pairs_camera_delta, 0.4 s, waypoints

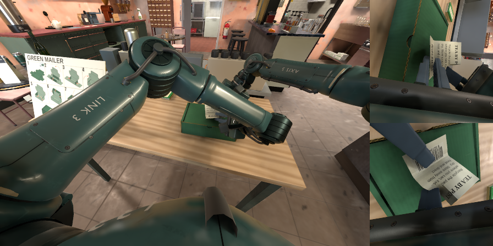R 145 -56 539, -45 65 61, -86 -49 -12, 0. L 134 -25 489, -38 -18 91, 12 -98 -15, 10. Base. Head 11 43. Camera 410, 0 -73 -68

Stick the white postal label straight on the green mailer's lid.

R: position x=+0 y=+2 z=+2 rotation rx=-0.2 ry=+0.1 rz=-0.2 | L: position x=+0 y=+0 z=-2 grip=+4 | base forward=+0 left=+0 turn_left=+0.0
